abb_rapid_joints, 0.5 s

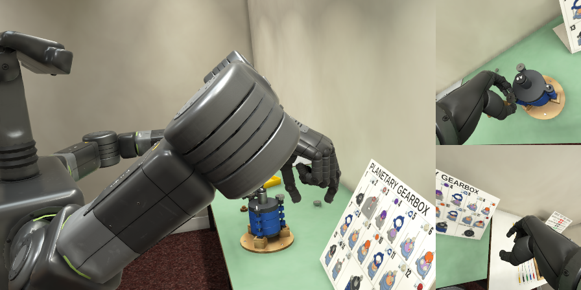R joints 143 45 -112 116 -88 102 -74, 415 -239 353, 0 0 -100, 70 -71 0, 21, tips 15 22 124, 15 72 126, 6 44 74, -10 40 66, -22 39 59. L joints 89 54 -88 79 75 -54 23, 614 341 138, 0 0 -100, -99 12 0, 24, tips 15 -26 124, 24 -65 125, 6 -65 125, -10 -42 56, -22 -42 51. Torso joints 292. Base. Camera 1 -808 628, 40 88 -24, 89 -44 -12
T_ROB_R: MoveAbsJ [142.7,45.0,-111.9,116.1,-88.1,101.7,-74.1], vmax, fine, tool0;
T_ROB_R: g_MoveTo 21.4;
T_ROB_R: Set_thumb [14.9,21.6,124.5];
T_ROB_R: Set_index [15.3,72.4,125.6];
T_ROB_R: Set_middle [5.9,43.7,73.7];
T_ROB_R: Set_ring [-9.8,40.1,65.7];
T_ROB_R: Set_little [-21.7,39.4,59.3];
T_ROB_L: MoveAbsJ [89.2,54.3,-88.2,79.3,75.0,-54.2,22.7], vmax, fine, tool0;
T_ROB_L: g_MoveTo 24.4;
T_ROB_L: Set_thumb [15.0,-25.8,124.0];
T_ROB_L: Set_index [23.8,-65.4,125.2];
T_ROB_L: Set_middle [6.2,-65.0,125.4];
T_ROB_L: Set_ring [-9.8,-41.9,55.9];
T_ROB_L: Set_little [-22.0,-42.3,50.8];
Set_torso [292.3];
Set_base [0.0,0.0,0.0];

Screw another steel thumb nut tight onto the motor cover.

T_ROB_R: MoveAbsJ [142.7,44.9,-111.9,116.0,-88.1,101.7,-74.1], vmax, fine, tool0;
T_ROB_R: Set_thumb [15.0,21.4,124.5];
T_ROB_R: Set_index [15.1,71.4,125.6];
T_ROB_R: Set_middle [5.8,43.9,74.0];
T_ROB_R: Set_ring [-9.9,40.1,65.7];
T_ROB_R: Set_little [-21.4,38.7,58.6];
T_ROB_L: MoveAbsJ [90.1,41.8,-89.4,76.9,51.8,-87.3,88.5], vmax, fine, tool0;
T_ROB_L: g_MoveTo 25.7;
T_ROB_L: Set_thumb [15.1,-25.6,124.0];
T_ROB_L: Set_index [23.7,-67.2,125.2];
T_ROB_L: Set_middle [6.2,-67.5,125.5];
T_ROB_L: Set_ring [-9.8,-40.9,61.9];
T_ROB_L: Set_little [-21.5,-40.2,53.9];
